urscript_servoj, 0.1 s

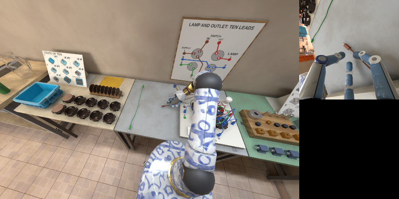R joints -2 50 -12 87 47 74 38, 530 99 49, -23 62 -75, 23 -72 -66, 24, tips 0 -20 146, 17 10 147, -17 10 147. Torso joints 518. Base. Head 12 52. Camera 14 166 716, 61 12 -78, 20 -98 0
servoj([-0.0370, 0.8788, -0.2123, 1.5167, 0.8250, 1.2940, 0.6569])
rq_move(213)
set_thumb([0.000, -0.020, 0.146])
set_index([0.017, 0.010, 0.147])
set_middle([-0.017, 0.010, 0.147])
set_torso([0.518])
set_base([0.000, 0.000, 0.0000])
set_head([0.2023, 0.9003])

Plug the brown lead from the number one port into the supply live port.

servoj([-0.0336, 0.8850, -0.2083, 1.5203, 0.8314, 1.2836, 0.6479])
rq_move(212)
set_index([0.017, 0.010, 0.146])
set_middle([-0.017, 0.010, 0.146])
set_base([0.000, 0.000, 0.0001])
